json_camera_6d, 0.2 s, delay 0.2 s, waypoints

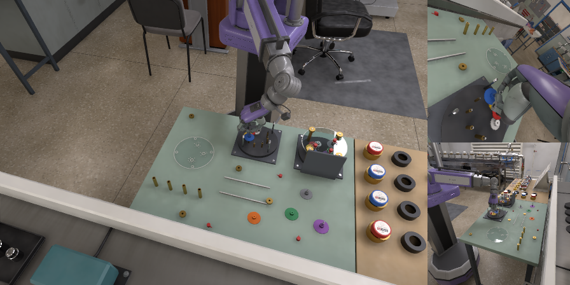R 133 -37 1030, 4 63 77, -100 7 0, 0, tips 17 38 104, 20 55 103, 7 33 75, -8 29 69, -17 31 61. Base. Camera 852, -4 -63 -77
{"arm": {"position": [0.133, -0.037, 1.030], "rotation": [0.053, 0.772, -0.633, -0.998, 0.065, -0.004], "gripper": 0.000, "thumb": [0.017, 0.038, 0.104], "index": [0.020, 0.055, 0.103], "middle": [0.007, 0.033, 0.075], "ring": [-0.008, 0.029, 0.069], "little": [-0.017, 0.031, 0.061]}, "base": [0.000, 0.000, 0.000]}

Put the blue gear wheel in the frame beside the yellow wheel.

{"arm": {"position": [0.134, -0.031, 1.039], "rotation": [0.054, 0.771, -0.635, -0.998, 0.064, -0.006], "gripper": 0.000, "thumb": [0.018, 0.040, 0.102], "index": [0.020, 0.053, 0.102], "middle": [0.007, 0.033, 0.075], "ring": [-0.009, 0.029, 0.069], "little": [-0.017, 0.031, 0.064]}, "base": [0.000, 0.000, 0.000]}
